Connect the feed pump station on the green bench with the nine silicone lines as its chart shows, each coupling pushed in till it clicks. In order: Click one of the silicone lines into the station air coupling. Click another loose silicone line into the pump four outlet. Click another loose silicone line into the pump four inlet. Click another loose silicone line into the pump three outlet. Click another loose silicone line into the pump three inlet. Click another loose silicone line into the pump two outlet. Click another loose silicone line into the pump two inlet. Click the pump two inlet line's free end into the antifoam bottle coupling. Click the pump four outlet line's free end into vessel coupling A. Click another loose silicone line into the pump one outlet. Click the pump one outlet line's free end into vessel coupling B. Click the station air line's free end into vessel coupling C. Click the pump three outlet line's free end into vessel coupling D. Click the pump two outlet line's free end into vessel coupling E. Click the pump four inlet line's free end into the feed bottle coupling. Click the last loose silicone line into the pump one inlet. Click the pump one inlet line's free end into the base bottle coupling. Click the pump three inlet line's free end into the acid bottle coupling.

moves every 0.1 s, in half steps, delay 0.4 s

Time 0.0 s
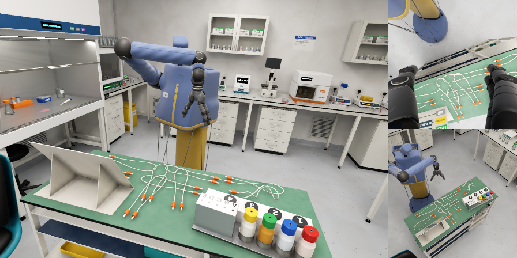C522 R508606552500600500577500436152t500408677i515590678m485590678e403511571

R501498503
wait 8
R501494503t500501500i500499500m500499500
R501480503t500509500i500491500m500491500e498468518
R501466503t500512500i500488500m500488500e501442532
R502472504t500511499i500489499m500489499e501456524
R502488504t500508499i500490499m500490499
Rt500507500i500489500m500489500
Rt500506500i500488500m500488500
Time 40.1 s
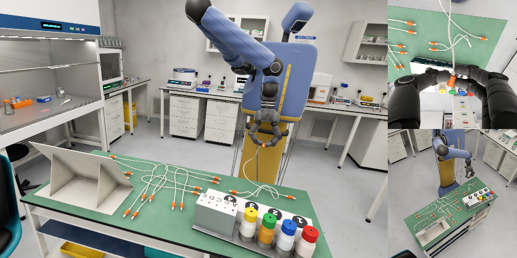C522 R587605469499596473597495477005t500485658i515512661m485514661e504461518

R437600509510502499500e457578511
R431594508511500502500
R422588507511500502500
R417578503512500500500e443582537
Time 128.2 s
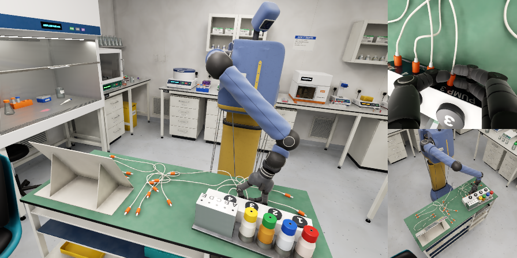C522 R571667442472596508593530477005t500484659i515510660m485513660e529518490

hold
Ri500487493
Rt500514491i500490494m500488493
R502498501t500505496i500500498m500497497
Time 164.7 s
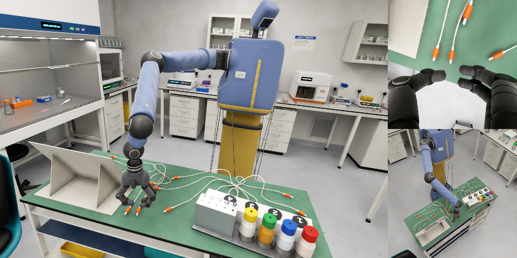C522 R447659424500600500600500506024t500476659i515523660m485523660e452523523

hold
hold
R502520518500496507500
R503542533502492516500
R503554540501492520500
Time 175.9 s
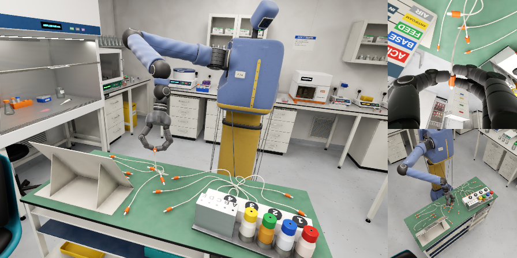C522 R461611455492591459599513511005t500484658i515509660m485515660e415496579

R513426532500512500500e506454523
R515408539498514499500e504458531
R515390543497516498500e503458540
R507378540497516498500e503456543
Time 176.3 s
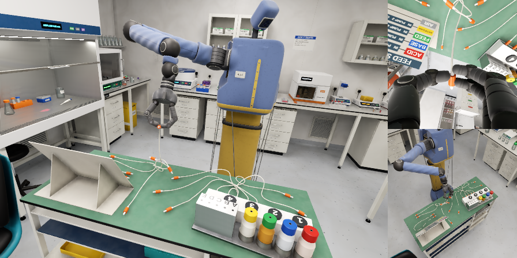C522 R465585467487589457599513496005t500484658i515509660m485515660e414485587

R497380531498516496500e504462538
R486384515496516495500e503466535
R479396503495514497500e505468532
R479416496e512458529
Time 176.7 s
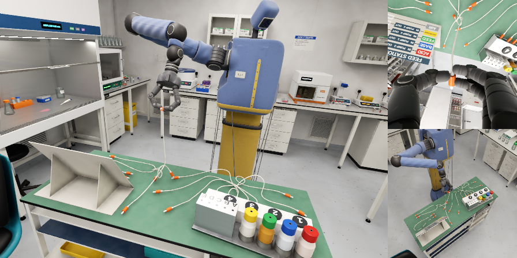C522 R468566474483588456598512486005t500484658i515509660m485515660e415475594

R483436496500504500500e518448528
R489454498t500514492i500488493m500488494e515458524
R496466500t500511494i500490494m500490495e510474518
R499468502e506482513
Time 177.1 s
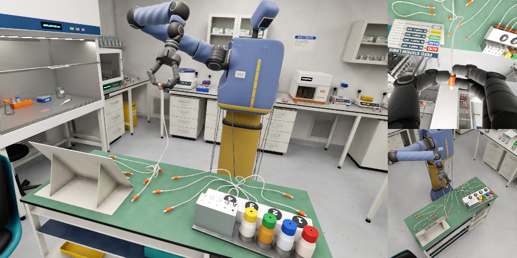C522 R465542478481587454597507475005t500484658i515509660m485515660e416467602

R502460501e510474514
R503460502e515468517
R506458502e513474513
R506460502e506486509
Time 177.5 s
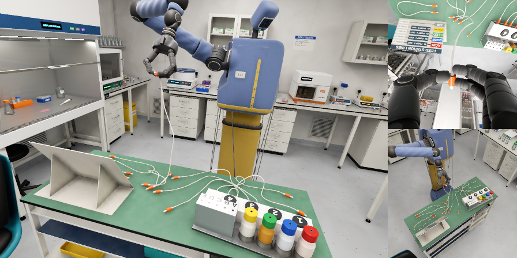C522 R461533477481587454596507473005t500484658i515509660m485515660e420457607

R503464502e503492507
R502466501
R503466502
R504468500
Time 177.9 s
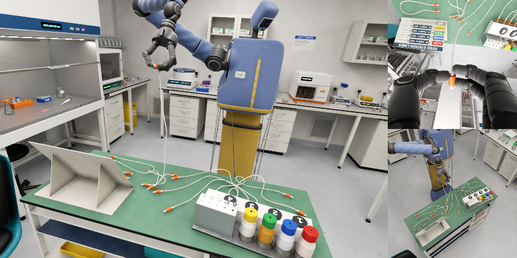C522 R461524477481587454596507473005t500484658i515509660m485515660e424449609

R506468502
R505470503
R503472502
R503474502
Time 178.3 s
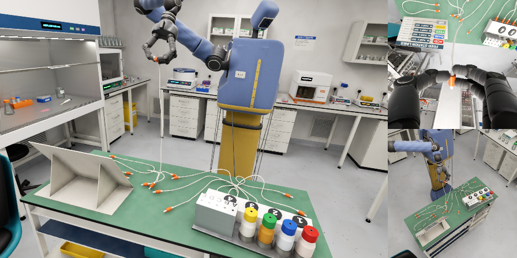C522 R461517477481587454596507473005t500484658i515509660m485515660e425447610

R504476500e503494507
R506478502
R505480503t500513493i500489494m500489494
R503486502t500514492i500487493m500487493
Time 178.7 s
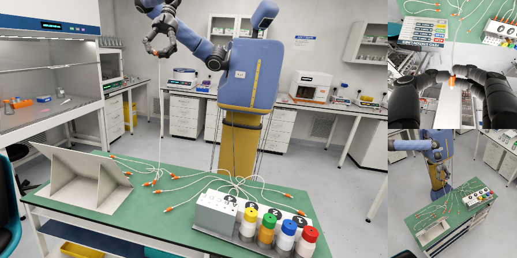C522 R461511477481587454596507473005t500484658i515509660m485515660e426445610

Rt500516491i500486492m500486493
hold
hold
hold
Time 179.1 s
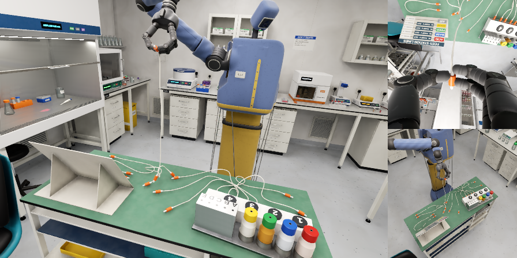C522 R461507477481587454596507473005t500484658i515509660m485515660e428443611

hold
hold
hold
hold
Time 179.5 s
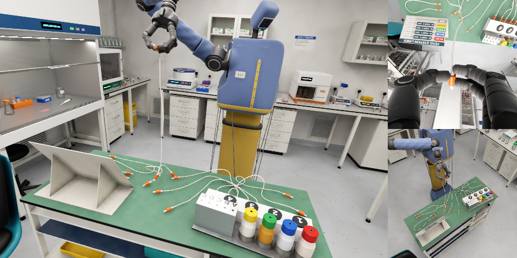C522 R461507477481587454596507473005t500485658i515509661m485515660e428443611

hold
hold
hold
hold
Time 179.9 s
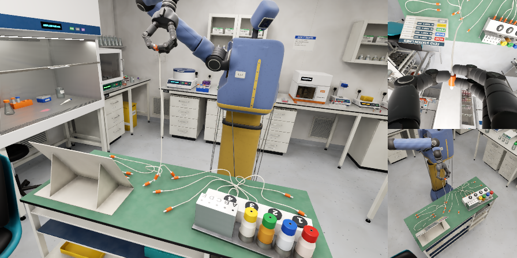C522 R461507477481587454596507473005t500485658i515509661m485515661e428442611

hold
hold
hold
hold
hold
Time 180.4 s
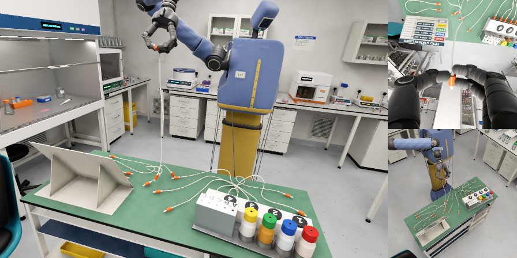C522 R461507477481587454596507473005t500485658i515509661m485515661e428442611

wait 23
R507504500504500498500
R510514495508500495500
R516532486516500494500e512492467
R521546483522500493500e527472458
R523550479523500491500e528476449
R522552481524500489500e523494439
R522556481526500489500t500514492e520506429
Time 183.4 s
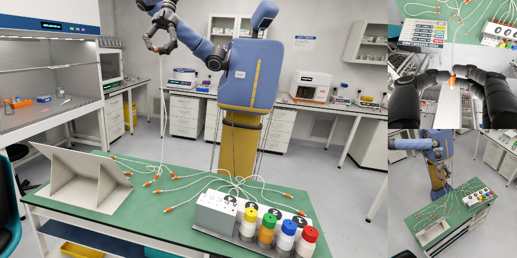C522 R462509477482588456596506473005t500485658i515509661m485515661e428442609

R521556483525500490500t500511494i500489494m500489495e520510425
R521552483524500489500e519512427
R520548484523500491500e520512429
R518536488517500492500t500509495i500491495m500491495e521504445
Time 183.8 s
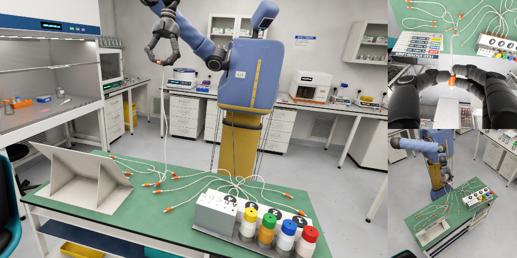C522 R465520473488595472596504474005t500485658i515509661m485515661e435437597

R514522493510500495500t500507496i500493496m500493496e518498464
R510508499t500505498i500495498m500495498e509500482
Rt500504498i500496498m500496498
R502496504500500500500
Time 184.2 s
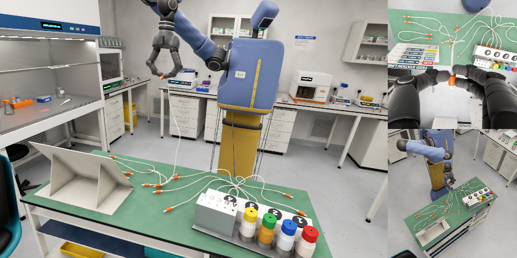C522 R469533469496599490597501474005t500484658i515509661m485515661e440438582

Ri500495497
R503498499
hold
hold
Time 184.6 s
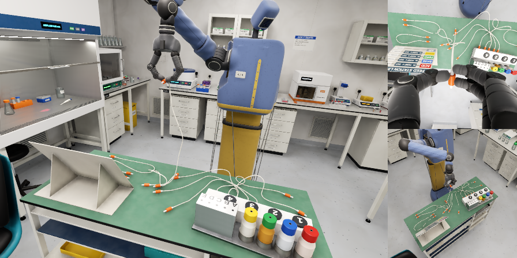C522 R471536468498600495597500474006t500484659i515509662m485515661e442437578

hold
hold
hold
hold
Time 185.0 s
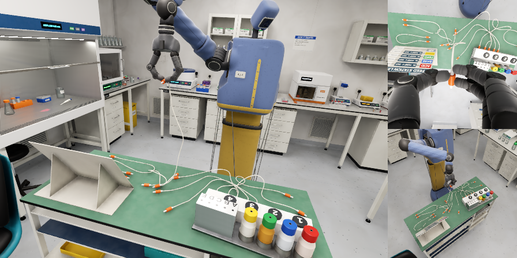C522 R470536467499600495597500474006t500484659i515509662m485515661e443438577

hold
hold
hold
hold
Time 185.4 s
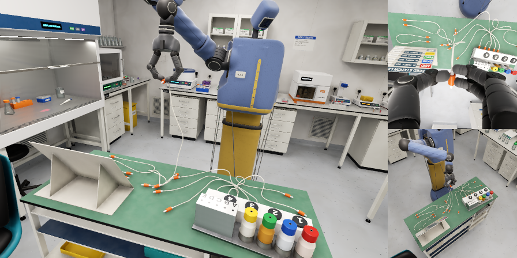C522 R471536468499600495597500474006t500484659i515509662m485515661e443438577

hold
hold
hold
hold
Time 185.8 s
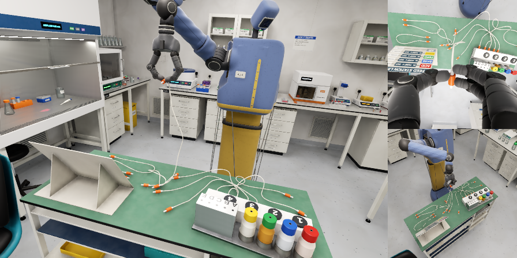C522 R471536468499600495597500474006t500484659i515509662m485515661e443438577

hold
hold
hold
hold
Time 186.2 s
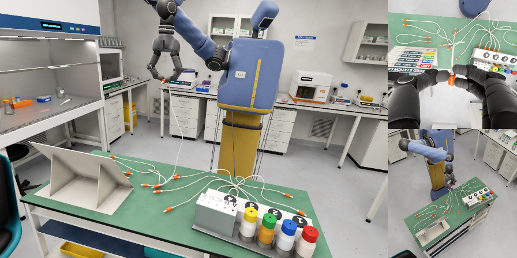C522 R470536468499600495597500474006t500484659i515509662m485515661e443438577

hold
hold
hold
hold
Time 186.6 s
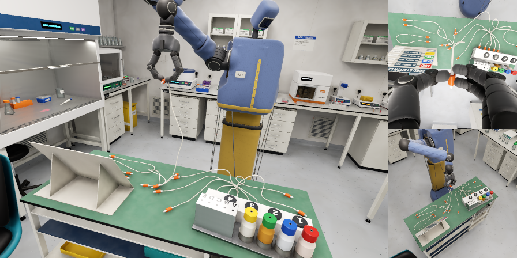C522 R470536468499600495597500474006t500484659i515509662m485515661e443438577

hold
hold
hold
hold
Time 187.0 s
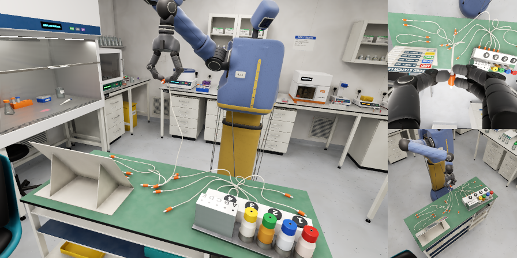C522 R470536468499600495597500474006t500484659i515509662m485515661e443438577

hold
hold
hold
hold
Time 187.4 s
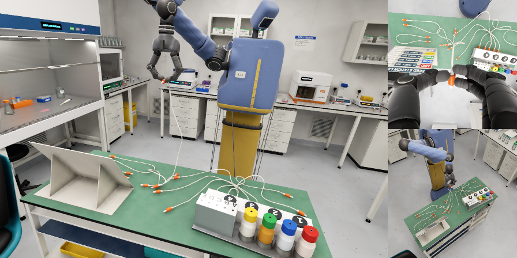C522 R470536468499600495597500474006t500484659i515509662m485515661e443438577

hold
hold
hold
hold
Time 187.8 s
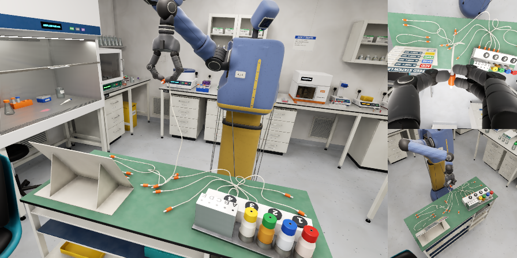C522 R470536468499600495597500474006t500484659i515509662m485515661e443438577

hold
hold
hold
hold
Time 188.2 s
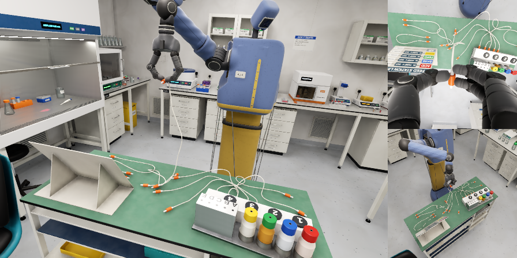C522 R470536468499600495597500474006t500484659i515509662m485515661e443438577

hold
hold
hold
hold
